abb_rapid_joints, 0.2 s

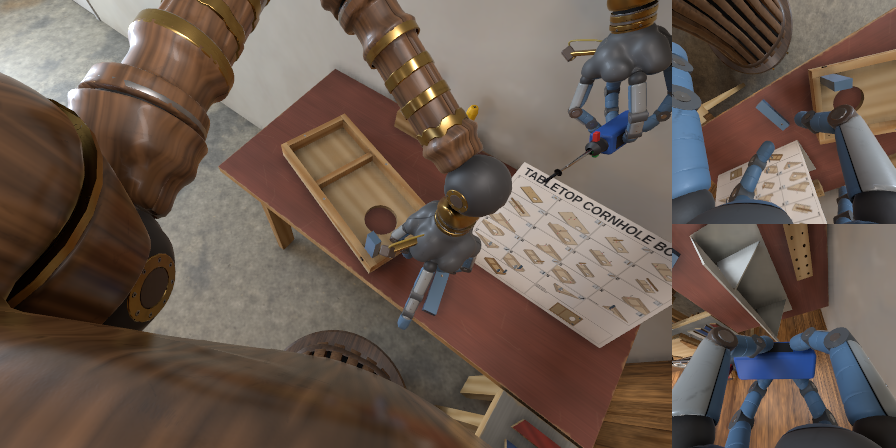R joints 28 97 -102 73 89 -115 124, 743 -305 389, -29 -51 -81, 22 -86 47, 49, tips 0 -34 176, 31 -6 175, -6 35 176, -38 4 178. L joints 12 102 -114 131 82 -64 29, 386 -50 235, 0 0 -100, 1 100 0, 49, tips 0 34 179, 146 0 158, 0 -35 178, -146 0 158. Torso joints 452. Base. Camera 97 25 876, 40 18 -90, 41 -91 0
T_ROB_R: MoveAbsJ [27.7,97.3,-101.8,72.7,89.3,-115.5,123.8], vmax, fine, tool0;
T_ROB_R: g_MoveTo 49.4;
T_ROB_R: Set_thumb [0.0,-34.4,176.1];
T_ROB_R: Set_index [30.6,-5.9,174.7];
T_ROB_R: Set_middle [-5.6,34.6,176.2];
T_ROB_R: Set_ring [-38.2,4.1,177.7];
T_ROB_L: MoveAbsJ [11.6,102.1,-114.4,131.5,82.2,-63.9,28.6], vmax, fine, tool0;
T_ROB_L: g_MoveTo 49.2;
T_ROB_L: Set_thumb [0.0,34.2,178.5];
T_ROB_L: Set_index [145.9,0.2,157.8];
T_ROB_L: Set_middle [0.1,-34.6,178.3];
T_ROB_L: Set_ring [-145.6,-0.1,157.5];
Set_torso [452.1];
Set_base [0.0,0.0,0.0];

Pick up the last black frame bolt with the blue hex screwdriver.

T_ROB_R: MoveAbsJ [27.6,97.3,-101.7,72.5,89.4,-115.6,123.6], vmax, fine, tool0;
T_ROB_R: g_MoveTo 34.4;
T_ROB_R: Set_thumb [-3.0,-13.7,165.3];
T_ROB_R: Set_index [4.2,19.4,158.9];
T_ROB_R: Set_middle [17.3,0.5,154.2];
T_ROB_R: Set_ring [-3.3,-18.9,156.7];
T_ROB_L: g_MoveTo 49.6;
T_ROB_L: Set_thumb [0.0,34.4,178.6];
T_ROB_L: Set_index [145.3,0.2,157.8];
T_ROB_L: Set_middle [0.6,-34.9,178.1];
T_ROB_L: Set_ring [-145.2,-0.1,158.1];
Set_base [0.0,-0.1,0.0];
